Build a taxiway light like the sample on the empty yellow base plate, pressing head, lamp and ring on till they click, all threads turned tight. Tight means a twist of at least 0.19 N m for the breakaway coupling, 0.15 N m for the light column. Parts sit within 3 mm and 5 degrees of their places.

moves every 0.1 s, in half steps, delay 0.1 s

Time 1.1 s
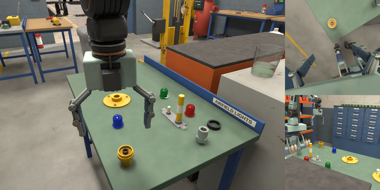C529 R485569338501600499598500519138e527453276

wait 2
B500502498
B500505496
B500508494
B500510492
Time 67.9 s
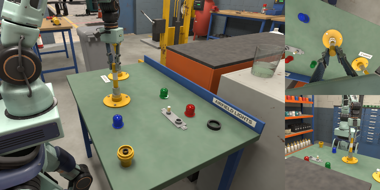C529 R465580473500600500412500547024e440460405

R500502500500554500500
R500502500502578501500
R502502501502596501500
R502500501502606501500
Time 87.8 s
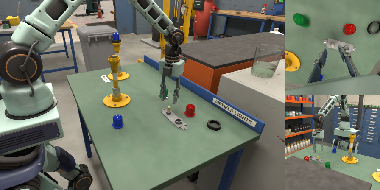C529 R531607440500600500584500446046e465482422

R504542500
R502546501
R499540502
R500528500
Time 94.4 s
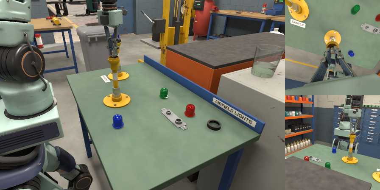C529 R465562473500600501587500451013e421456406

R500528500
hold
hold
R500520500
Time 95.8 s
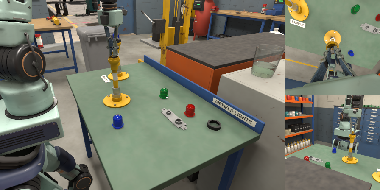C529 R465561473500600500587500450015e421456405

hold
hold
hold
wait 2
R500488500500500500540
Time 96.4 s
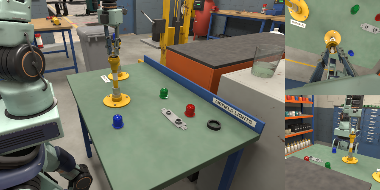C529 R465561473500600500587500450031e421456405

R499474497500500500540
R493466490500500500540
R490468478500500500535
R482498453
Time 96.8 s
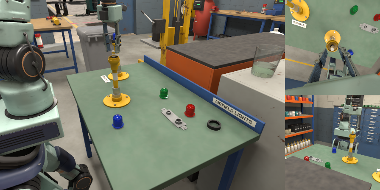C529 R465556472500600500587500450052e420455403

R476534430500502500500
R480552421
R487558420497502501500
R495560423497502501500
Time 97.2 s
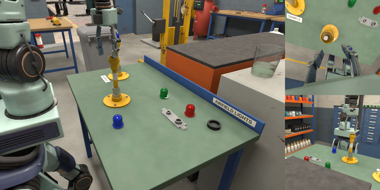C529 R460562457500600501586500449074e417452390

R499564423500502500500
R507562424500502500500
R513562425
R520566430498502499500
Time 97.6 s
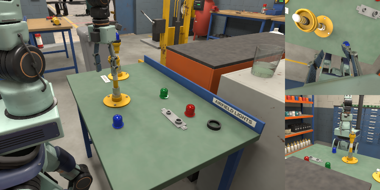C529 R461575441500600501585500448074e417452386

R524566432
R530568432498502499500
R532568438
R531564450e537514554
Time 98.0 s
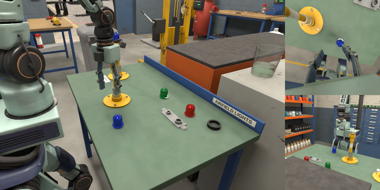C529 R466589426500600500585500447074e421452391

R527554464501502498500
R519544478
R509530489
R504516495498500499500
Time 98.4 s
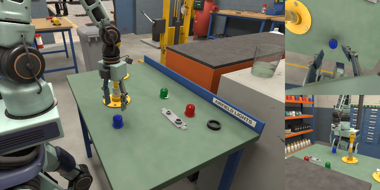C529 R472602418500600501584500446074e430456401

hold
hold
hold
R498514504500500500489
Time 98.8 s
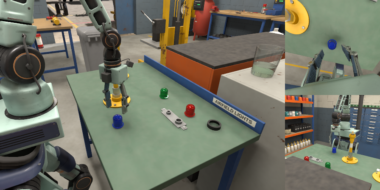C529 R472604417500600500584500446074e431457403

R500528504
R501538503
R499542502
R500544500
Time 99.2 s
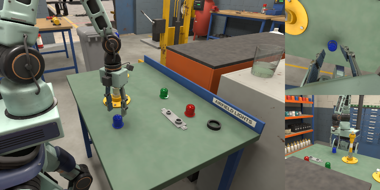C529 R472609418500600500584500446063e436459407

R500542500
R500536500
R500526500
R500518500
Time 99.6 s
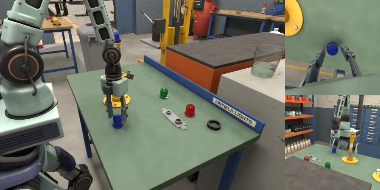C529 R472618418500600499584500446063e445464411

R500512500
R502506501
R500504500
hold
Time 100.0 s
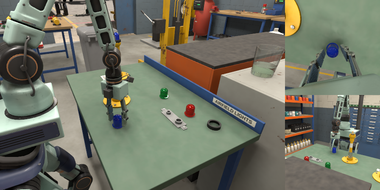C529 R472621418500600500584500446063e449466412

hold
hold
R500500500500500500460
R500500500500500500460
R500500500500500500460
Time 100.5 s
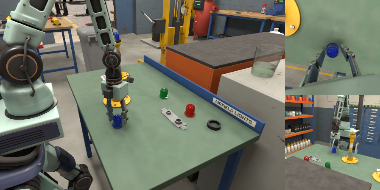C529 R472621418500600500584500446060e449466412

R500500500500500500460
R500500500500500500460
R500500500500500500490
R500500500500500500490
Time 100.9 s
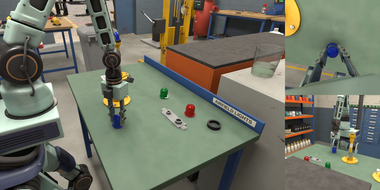C529 R472621418500600500584500446041e449466412

R500500500500500500490
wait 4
R500492500
R499482502
R499466506
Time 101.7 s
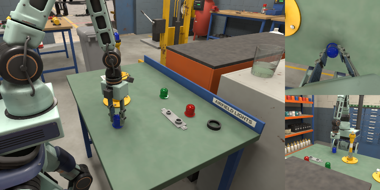C529 R472621418500600500584500446041e448466412

R498448514
R496426524500498500500
R496412533
R495406537
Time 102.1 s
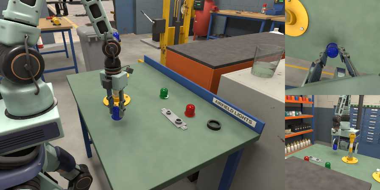C529 R472609421500600500584500446041e436459408

R495402541
R495400546500498500500
R496402549
R494404552499498502500
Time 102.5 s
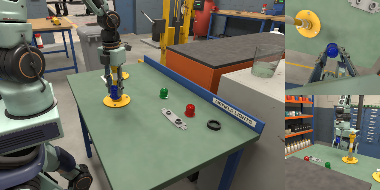C529 R470588430501600500585500447041e422453394

R493404556499498502500
R494406558
R494408563500498500500
R492412567
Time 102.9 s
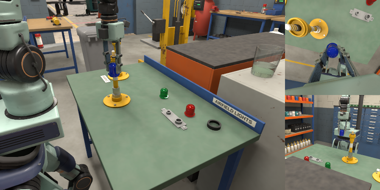C529 R469567442500600500586499448041e418452386

R492416573502498501500
R490424581
R491436586499498502500
R491458584
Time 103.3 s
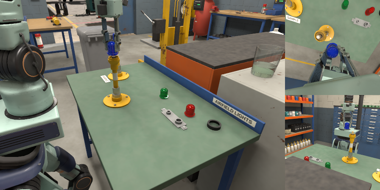C529 R467548457500600500586500449041e417452389

R492486573502498501500
R493508550e500508539
R497520527
R499516513
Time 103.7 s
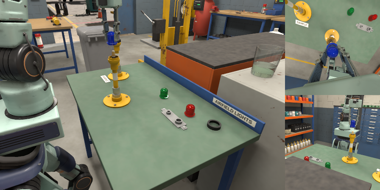C529 R465544472500600499587500450041e418454400

hold
hold
hold
R501512498
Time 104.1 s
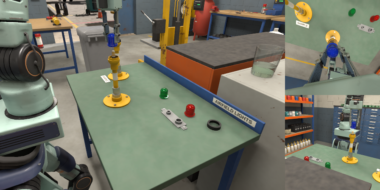C529 R465546473500600500587500450041e418454402

R501524498
R500530500
R500532500
R500534500
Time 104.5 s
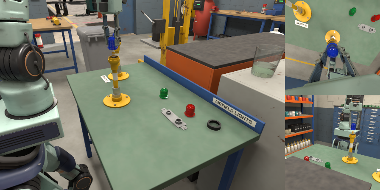C529 R465550473500600500587500450041e419455403

R500532500
R500528500
R500524500
R500518500
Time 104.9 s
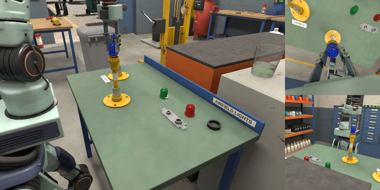C529 R465557473500600500587500450041e419455405

R500512500
R500508500
R500506500
hold
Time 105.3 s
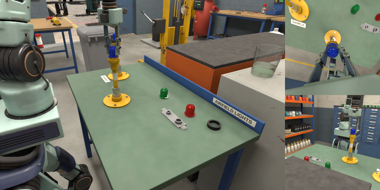C529 R465560473500600500587500450041e419456406

hold
R500502500
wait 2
R500504500500498500517
hold
R500502500500500500500
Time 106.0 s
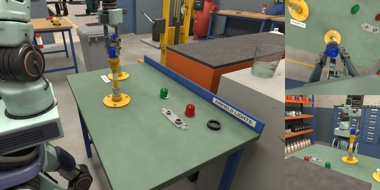C529 R465561473500600500587500451041e419456406

hold
hold
hold
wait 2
R500486500500500500534
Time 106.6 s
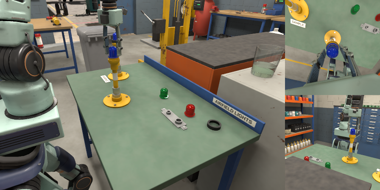C529 R465561473500600500587500451058e419456406

R500470500
R500450500
R503436497500498500500
R530438482
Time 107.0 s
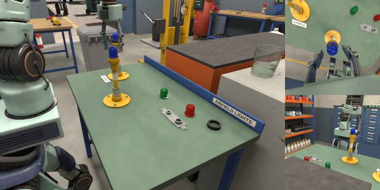C529 R465555473500600500587500451083e419455404

R560450468500498500500
R582476458500498500500
R590498455498496499500
R593516454
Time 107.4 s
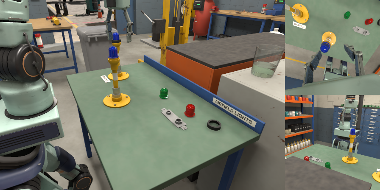C529 R477544467500600501588500452092e421454401

R593524454500498500500
R594530452
R591534453501498498500e538520532
R590540455499498497500e542522534
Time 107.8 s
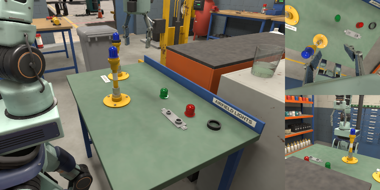C529 R497549457499600500589501454092e429457406

R587542457499498497500
R587546456
R583548456501498498500
R582550458499496497500
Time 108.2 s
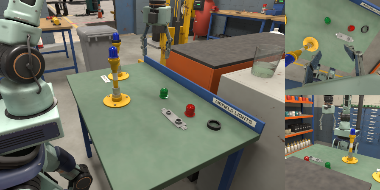C529 R517558448500600500589501455092e440463413

R581554459
R579556460501498498500
R579558460501498498500
R580560459
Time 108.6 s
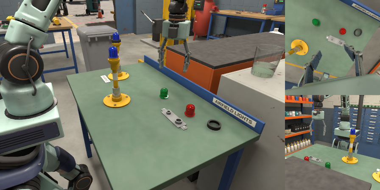C529 R535570439500600500590500457092e455472417

R576564461501498498500
R574566461501496498500
R573566462
R573568464499498497500
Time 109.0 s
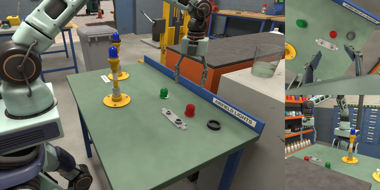C529 R552584430499600500591501459092e471484416

R573570464499498497500e561578490
R570572465501498498500
R566572466501498498500
R557566470
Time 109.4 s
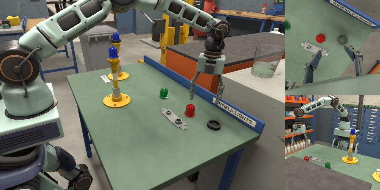C529 R568600423499600500592501461092e485502413

R546558479501498498500
R532542488
R520530489
R511514496
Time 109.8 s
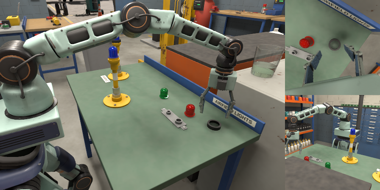C529 R578612417499600500593501462092e494519408

hold
hold
hold
R502514501498500499489
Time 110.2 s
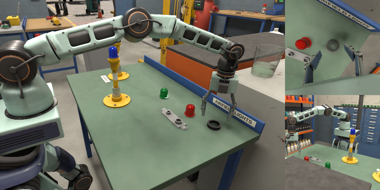C529 R580614417500600500592500462092e495521407

R504528502
R504534502
R502532501
R500528500
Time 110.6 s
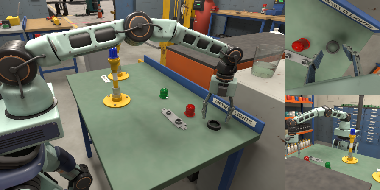C529 R580619417500600499592500462081e496525407

R500526500
R500518500
R500512500
R500508500
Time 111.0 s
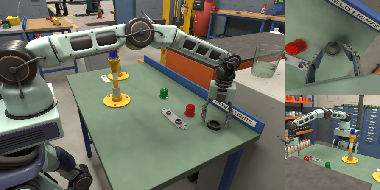C529 R580624417500600500592500462081e497528407

hold
hold
R500500500
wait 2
R500500500500500500460
R500500500500500500460
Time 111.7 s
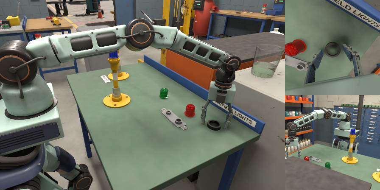C529 R580626417500600500592500462081e497529407

R500500500500500500460
R500500500500500500460
R500500500500500500460
R500500500500500500490
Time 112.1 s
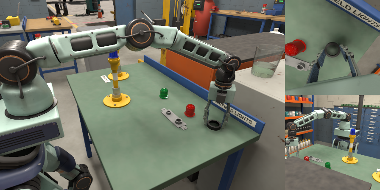C529 R580626417500600500592500462058e497529407

R500500500500500500490
R500500500500500500490
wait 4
R500494500
R499484502
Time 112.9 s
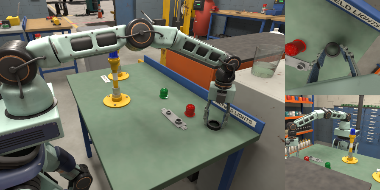C529 R580626417500600500592500462058e497529407

R491466505
R481450509
R468432519500502500500
R455424524
